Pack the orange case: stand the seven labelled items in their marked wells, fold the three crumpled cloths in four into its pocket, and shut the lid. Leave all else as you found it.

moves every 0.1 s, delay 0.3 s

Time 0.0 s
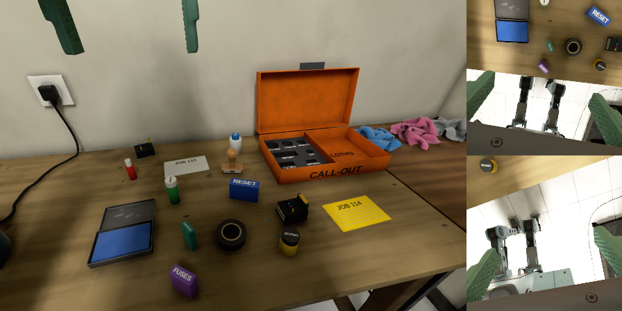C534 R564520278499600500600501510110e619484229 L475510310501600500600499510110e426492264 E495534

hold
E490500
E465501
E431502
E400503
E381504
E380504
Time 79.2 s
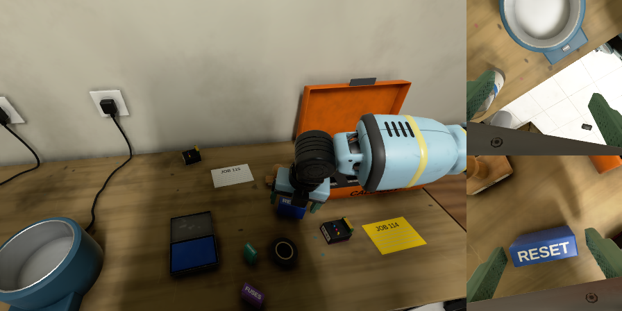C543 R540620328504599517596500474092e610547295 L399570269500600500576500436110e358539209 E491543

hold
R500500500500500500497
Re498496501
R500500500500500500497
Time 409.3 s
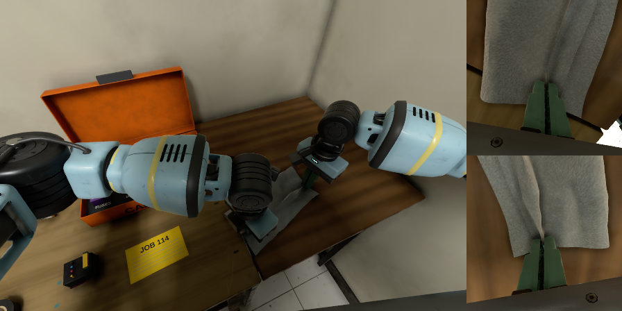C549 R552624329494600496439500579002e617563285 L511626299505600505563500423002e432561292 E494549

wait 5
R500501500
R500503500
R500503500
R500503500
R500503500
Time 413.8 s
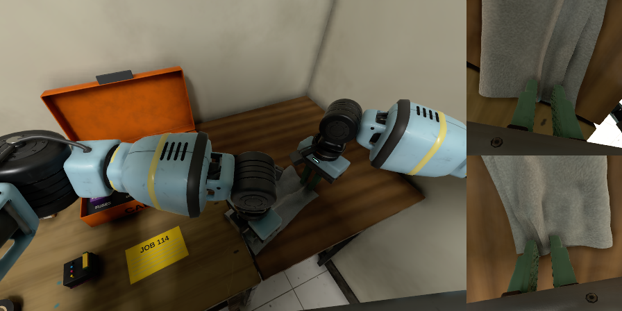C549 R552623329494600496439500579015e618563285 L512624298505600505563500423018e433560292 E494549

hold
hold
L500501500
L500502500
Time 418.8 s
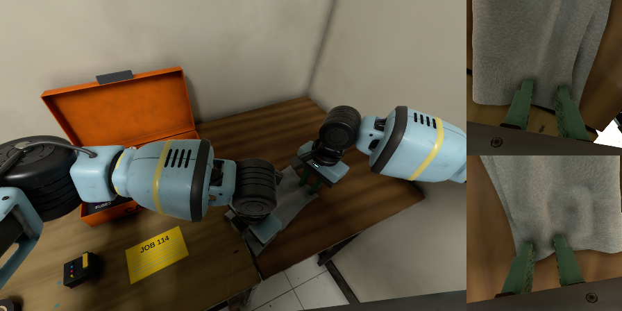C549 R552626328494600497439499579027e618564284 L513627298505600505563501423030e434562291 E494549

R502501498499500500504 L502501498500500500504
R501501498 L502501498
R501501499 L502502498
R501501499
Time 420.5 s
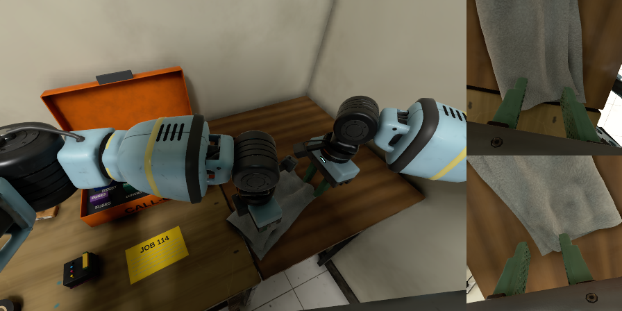C549 R552617322489599497467499594035e623562281 L515616302511599503536499407040e433557292 E494549

R495498490500517503500 L504497513501518498500e504496501
R494499490500517503500 L504498513500518498500e505496501
R494500490500518503500 L504499512500518499500
R492501491500518503500e505499496 L504500512500518499500
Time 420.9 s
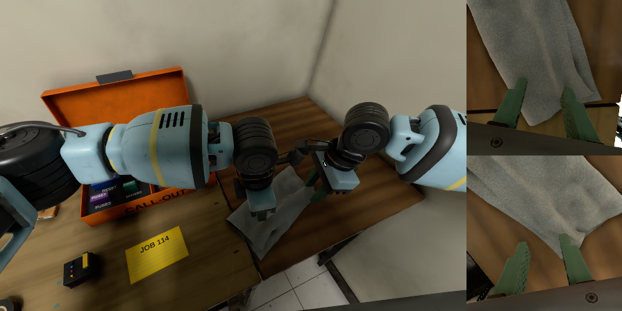C549 R550616318484599501495499600035e626563277 L517615307515599500512499401040e434557292 E494549

R491501492501518503500 L504501511500518498500
R490502492500518503500 L503502511500518498500
R490504492500517504500 L503502510500518498500
R489504493501516503500 L504503510500518499500
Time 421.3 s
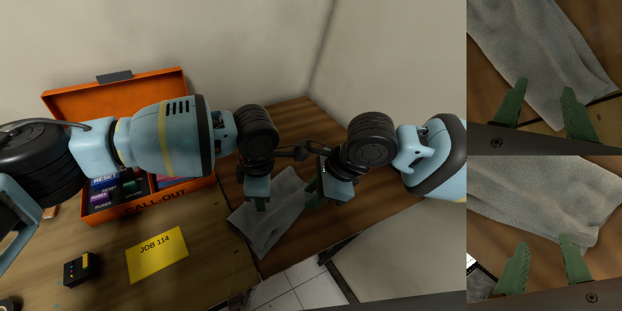C549 R547616313480598506521498598035e627563275 L519614313516599496484499401040e437556293 E494549

R489504493501516503500 L504503509500518499500
R489504493501516503500 L504503509500518499500
R489505493501516502500 L503504510500518499500
R490504494501514502500 L503503508500517499500
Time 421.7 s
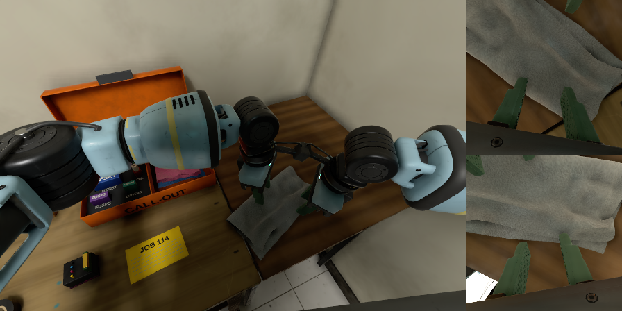C549 R543617310478597513546499589035e627565275 L520615317517598491458499409040e440557293 E494549

R492504494501512502500 L502503507500514499500
R494502496501509501500 L502502506500510500500
R496502497501507501500 L501501504500507500500
L501500502500504500500
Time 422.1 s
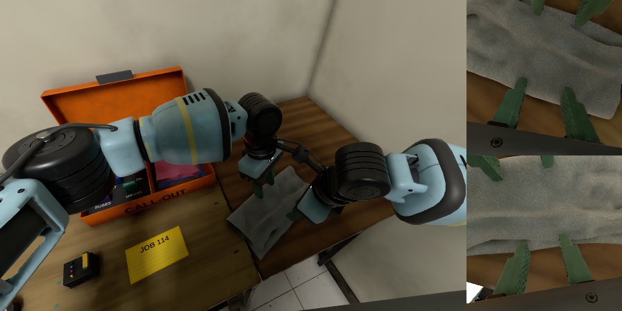C549 R538619307478596519565500576035e625569276 L522617321516598486436500424040e446558292 E494549

hold
hold
hold
R499502501500501500500
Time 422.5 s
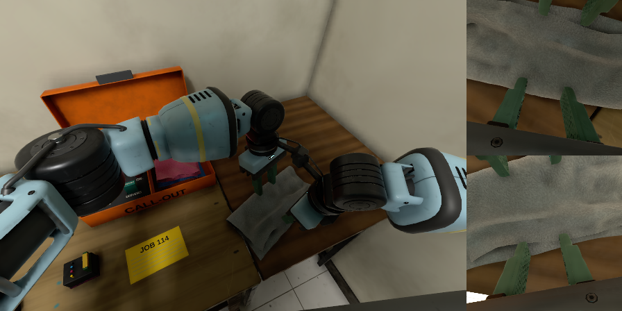C549 R536620306479595523573500568035e624571276 L522617323514598484427500432040e449559292 E494549

R499505501500502500500
R499509501500503500500
R499510502500504501500
R499508501500504501500
R500505501
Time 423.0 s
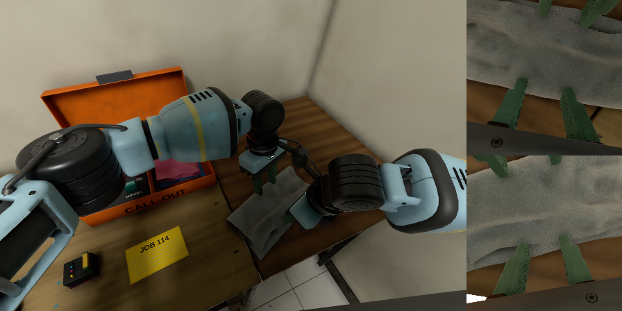C549 R536621306479595523574500567035e623572276 L522617323514598484427500432040e449559292 E494549

R500502501501501500500
hold
hold
hold
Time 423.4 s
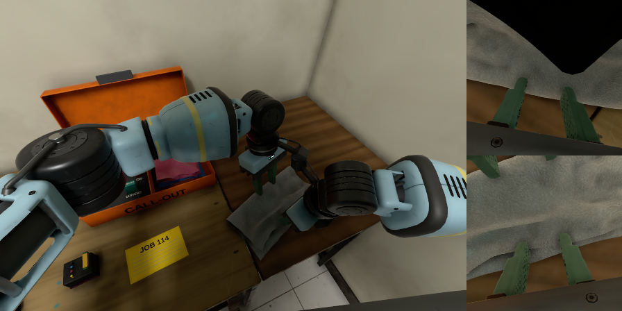C549 R536624307480595524577500564035e623574276 L522617323514598484427500432040e449559292 E494549

R500501500
R500502500
R500503500
R500503500
R500504500
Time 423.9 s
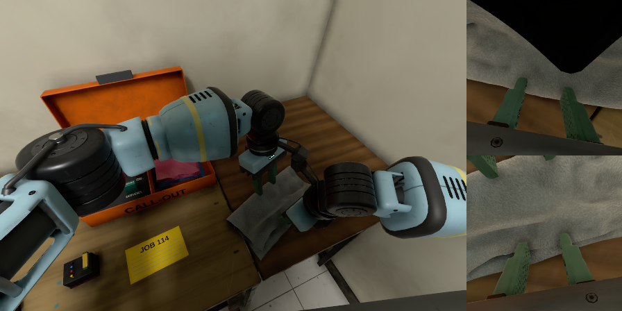C549 R536624307480595525578500563035e623574276 L522617323514598484427500432040e449559292 E494549

R500504500
R500503500
R500503499500500500497
R500504499500500500496
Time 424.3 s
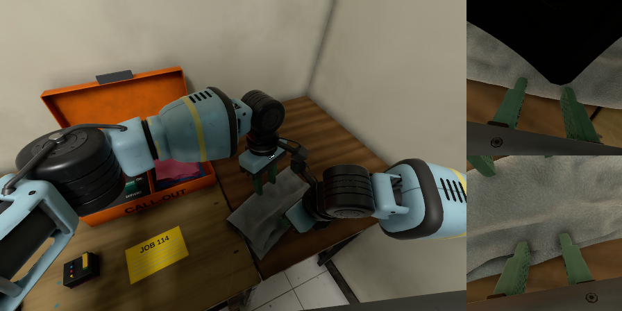C549 R536626307480595525578500563035e623574275 L522617323514598484427500432040e449559292 E494549

R500500500500500500490
hold
R500501501500500500510
hold
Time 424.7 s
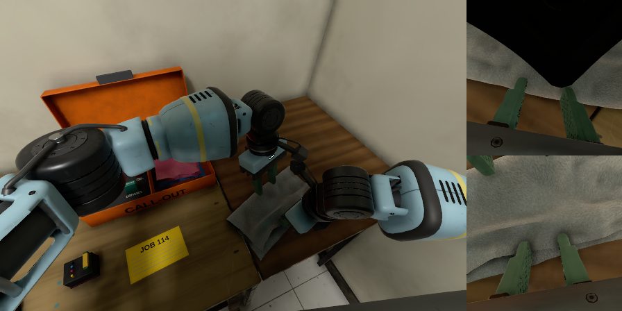C549 R535626307479594525578500563025e623575275 L522617323514598485427500432040e449559292 E494549

hold
hold
hold
R501500500499500500493
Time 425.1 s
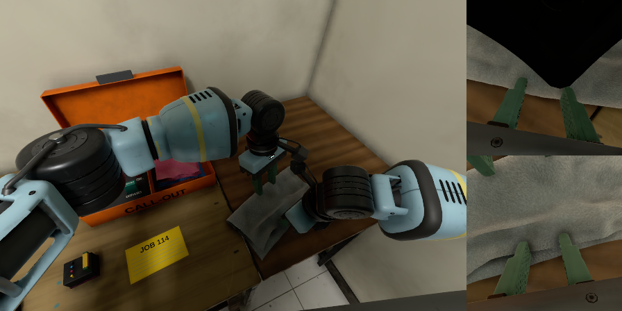C549 R535626307479595525578500563034e623575275 L522617323514598484427500432040e449559292 E494549

R500501500
R500502500500500500493
R500502500
R500503500500500500494
hold
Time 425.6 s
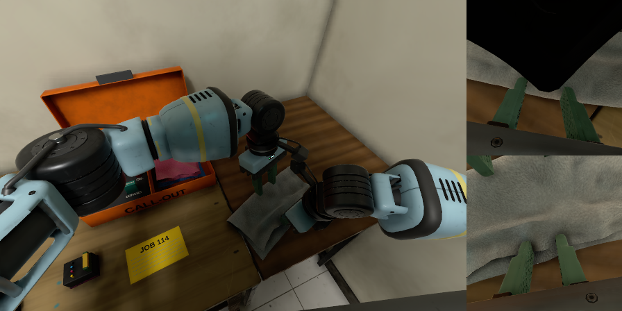C549 R535626307479595525578500563026e623575275 L522617323514598484427500432040e449559292 E494549

hold
hold
R500503500499500500494
hold
hold
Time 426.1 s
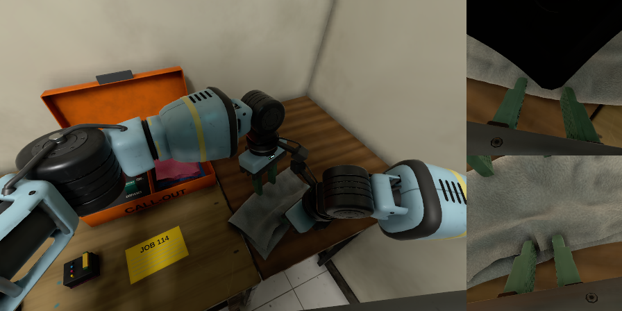C549 R536626307479595525578500563021e623575275 L522617323514598485427500432040e449559292 E494549

hold
R499503500500500500494
hold
R500503499500500500497
hold
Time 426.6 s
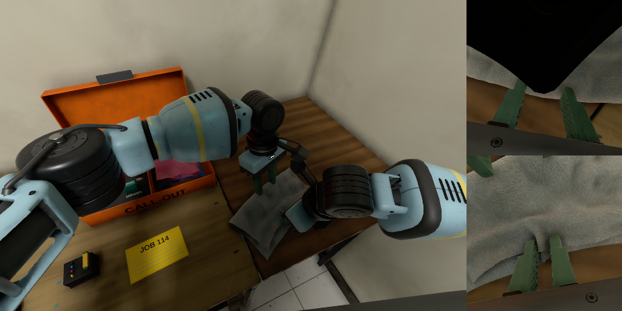C549 R536626307479595525578500563015e623575275 L522617323514598484427500432040e449559292 E494549

R500503499499500500497
hold
hold
hold
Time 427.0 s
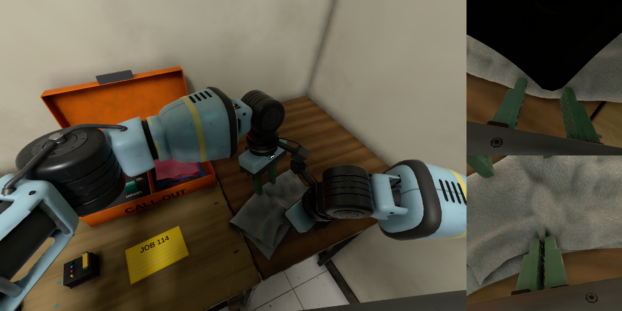C549 R535626307479594526578500563004e623575275 L522617323514598484427500432040e449559292 E494549

R500504500
R500504499500500499504
hold
hold
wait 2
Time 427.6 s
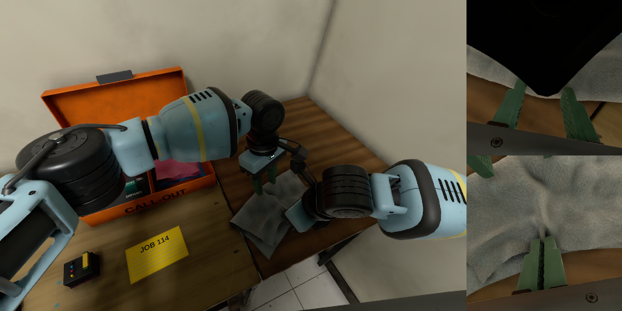C549 R535626307480595526578500563003e622575276 L522617323514598485427500432040e449559292 E494549

R500502499 L500501500
R500500499 L501502500500501500500
R500497500 L501503499
R500493500499499501500 L501504499501502501500
R500491499 L501504499
R501492499 L502504499500502500500
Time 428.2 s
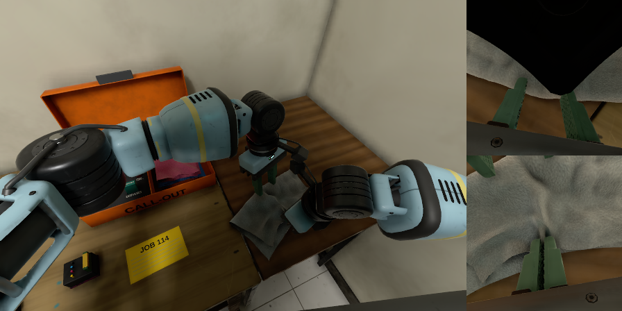C549 R535626307480595525578499563003e622575276 L522617323514598484427500432040e449559292 E494549

R501493500 L501504498500502500500
R500493500 L501504498501502500500
R500494500 L501503499
R500496500 L501502500
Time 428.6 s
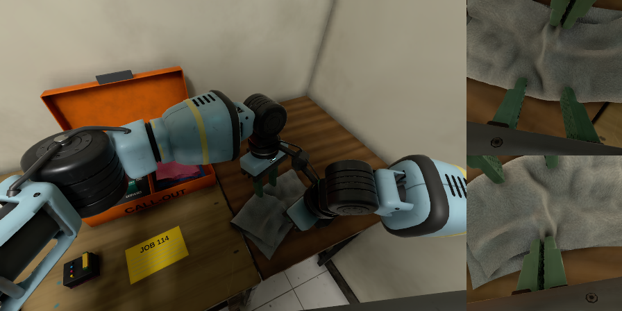C549 R536623307479595524577501564003e623573276 L523619323513598485425500434040e450559292 E494549

R500498500
hold
hold
R500500500 L501502499500500501500
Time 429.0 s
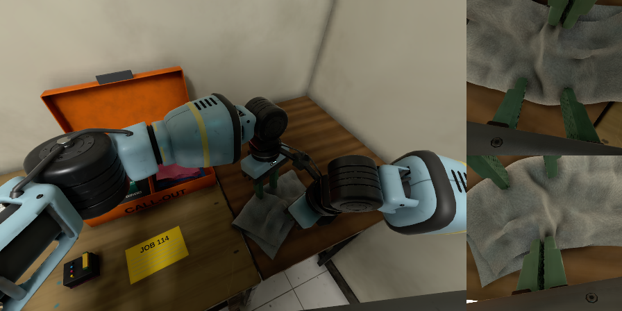C549 R536620307479595524577501564003e623572276 L523620322513598485424500435040e450560291 E494549

L501504499
L502506499501500501500
L503507499
L503506499501499501500
L501504499
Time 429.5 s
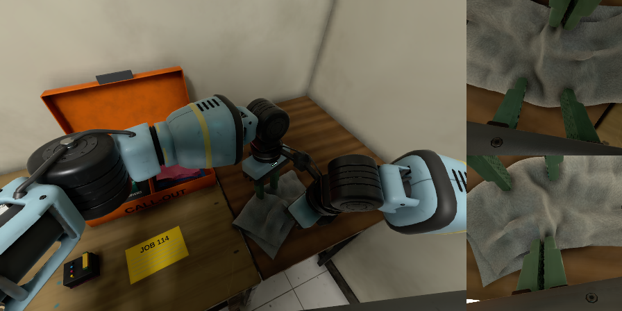C549 R536620307479595524577501564003e623572276 L524621322512598485424500435040e451560291 E494549

hold
L500501500
hold
hold
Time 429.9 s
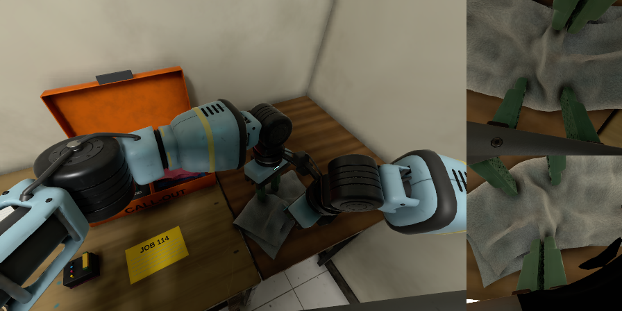C549 R536620307479595524577501564003e623572276 L525624321511599487424500434040e452561291 E494549

hold
L500501500
L500503500
L500504500
L500504500
L500503500
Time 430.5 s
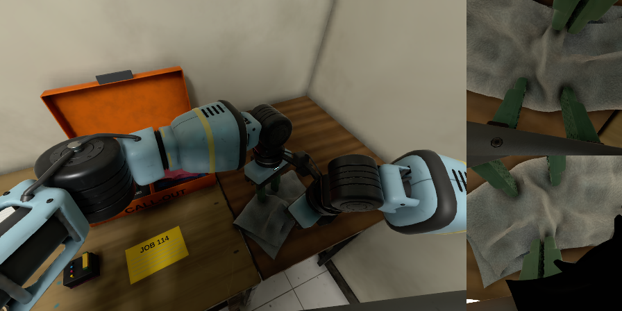C549 R536620307479595524577501564003e623572276 L525624322511599487424500434040e453562291 E494549

L500503499
L500503500
L500504500
L500504500
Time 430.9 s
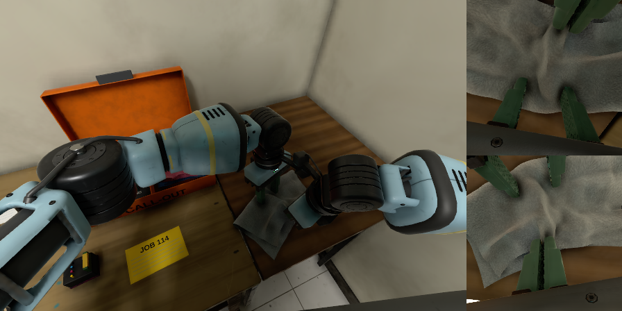C549 R536620307479595524577501564003e623572276 L525626321511599487425499434040e453562291 E494549

L500504500
L500500500
hold
hold
hold
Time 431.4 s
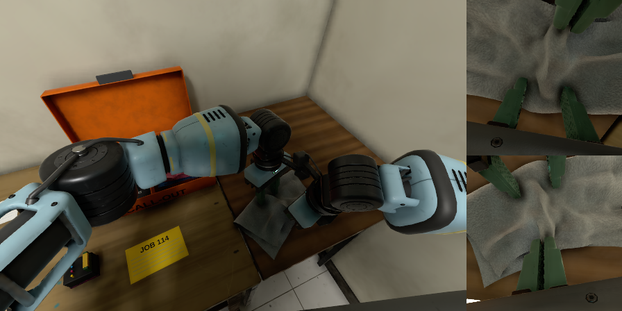C549 R536620307479595524577501564003e623572276 L525627322511599487425500434040e453563291 E494549

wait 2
L500501500500500500493
L500502500
L500503499500500500493
L500504499
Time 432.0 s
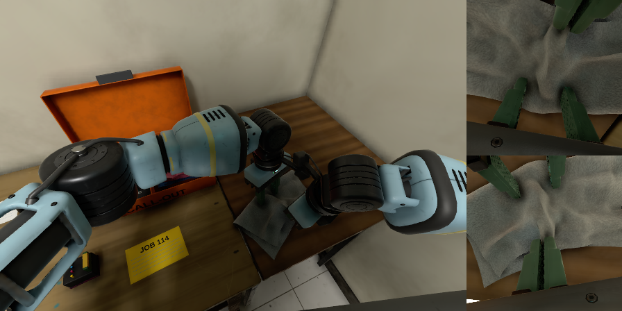C549 R536620307479595524577501564003e623572276 L525627321511599487425499434040e453563290 E494549

L500504500500500500494
hold
hold
hold
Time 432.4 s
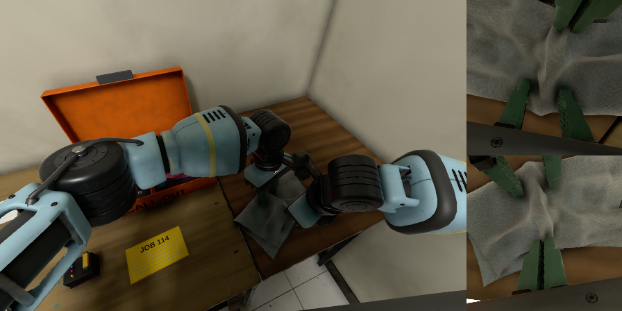C549 R536620307479595524577501564003e623572276 L525627321511599487425500434027e453563291 E494549

L500504499500500500494
hold
hold
L500504500
L500504500499500500494
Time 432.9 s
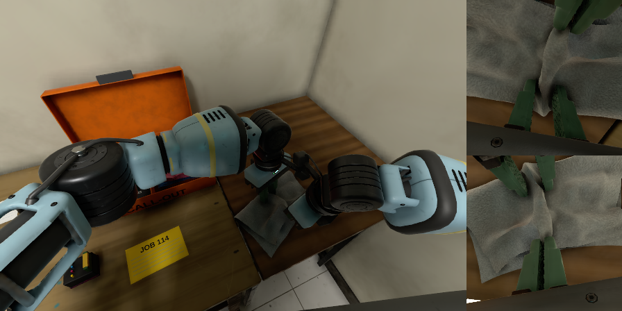C549 R536620307479595524577501564003e623572276 L525627321511599487425500434021e453563291 E494549

hold
hold
hold
L500504500500500500494
hold
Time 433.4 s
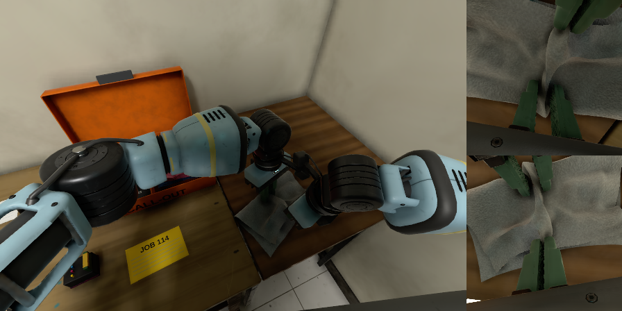C549 R536620307479595524577501564003e623572276 L525627322511599487425500434016e453563291 E494549

hold
hold
L500504500500500500497
L500504500500500500497
L499504500500500500497
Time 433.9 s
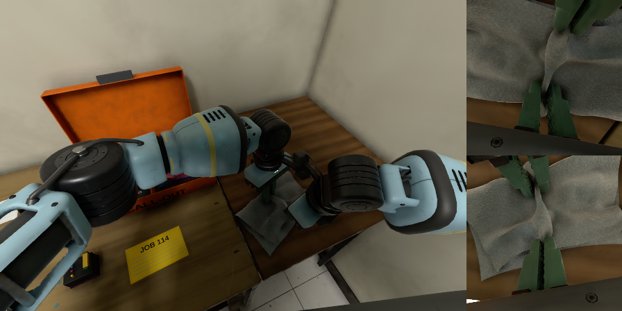C549 R536620307479595525577501564003e623572276 L525627321511599487424500434010e453563291 E494549

hold
hold
hold
hold
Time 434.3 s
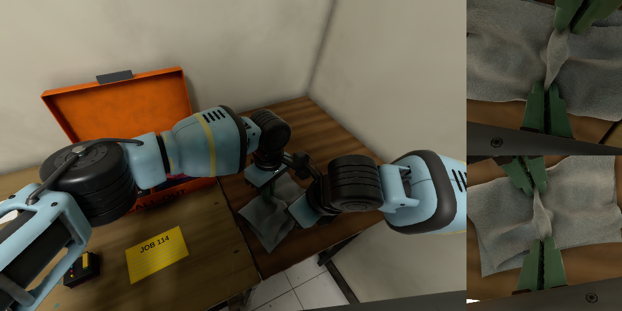C549 R536620307479595524577501564003e623572276 L525627321511598487424500435003e453563291 E494549

L500504500500500500504
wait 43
R500498500 L499499499500501501500
R500495500 L499493500
R501491501500501499500 L499485500499501500500
R501488501499500499500 L498478500499501499500
R500485501 L498475500
R499482501500499499500 L498475500
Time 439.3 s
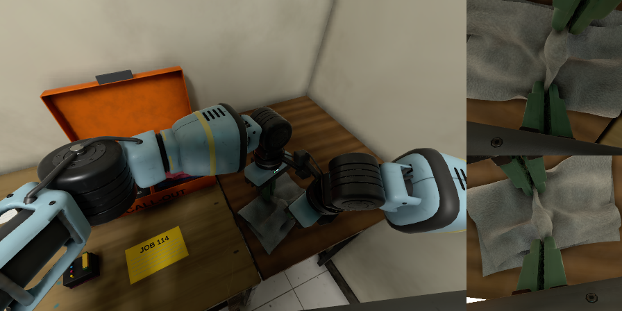C549 R536619307479595524577500563003e623572276 L525625321511599487424499435003e453563290 E494549

R499480501500498499500 L498475500499498500500
R499478502499497500500 L497476499499497500500
R499476502499496500500 L497476500500496500500e492485502
R499476501499495499500 L497476500500495500500
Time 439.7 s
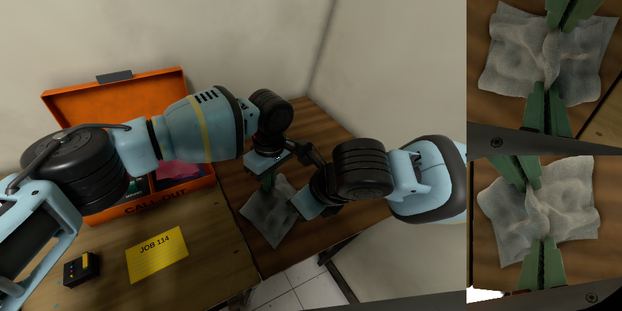C549 R536612307480595524577500564003e622569278 L524614321511598486423500436003e451558292 E494549

R498476501500493499500 L496476499500494500500
R497478502500492500500 L494477499500492500500
R493480503499490500500 L490479498500490500500
R489484503499488499500 L486484496500488500500
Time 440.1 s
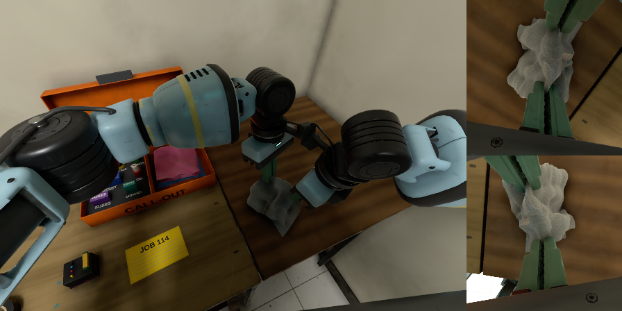C549 R535601308480596521572500569003e622565281 L523603321513598486428500431003e448552293 E494549

R485490503500488499500 L482490495500487500500
R483495503500488500500 L479495495499488500500
R484499503500488500500e488498510 L479498495499488500500e473498498
R484500503500487500500 L480500495500488500500
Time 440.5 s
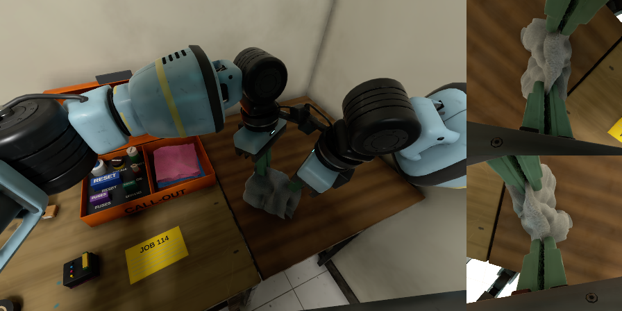C549 R532593309477596517560500580003e619561284 L518595320515598489440500420003e442549293 E494549

R484500502500487500500 L480500495500487500500
R484501502500487500500 L480501495500487500500
R484501503500487499500 L480500495500487500500
R483500502500487499500 L480500495500487500500
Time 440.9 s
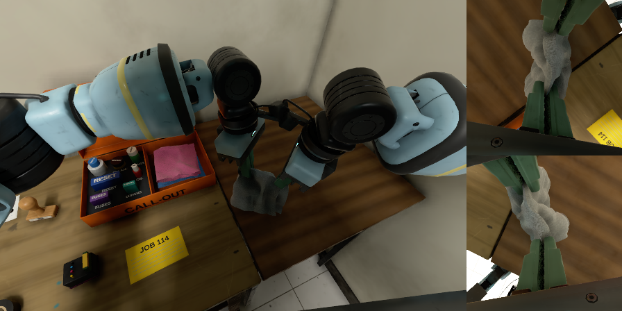C549 R525592310475596512544500590003e613561289 L509594317516598492456500410003e430548293 E494549

R482500502501487500500 L480500495501487500500
R482501502501488500500 L479501494501488501500
R482502502501488499500 L479501494500488501500
R481502501501487499500 L479501494500487500500e478497492
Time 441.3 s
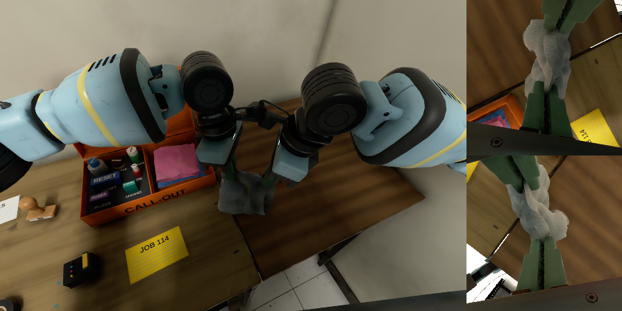C549 R517592311474596507525500597003e607561293 L500594315518598496475500403003e420549291 E494549

R479501502501487499500 L479501494501487500500
R478501502502487500500 L478501493502487501500
R478502502502487500500 L477502494502487501500
R478502504502488500500 L477501495502488501500
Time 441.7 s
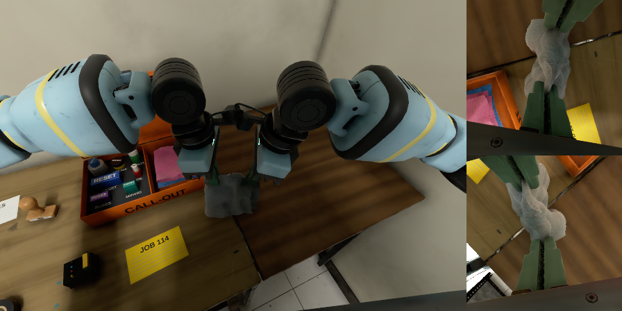C549 R509593311473596503506498600003e599562297 L491595313518598500494501400003e410549288 E494549

R477502505502488499500 L477501497502488501500
R477501506503487499500 L478501498502487501500
R477501507503488500500 L478502499502488501500
R478502507503489500500 L478502500502489501500
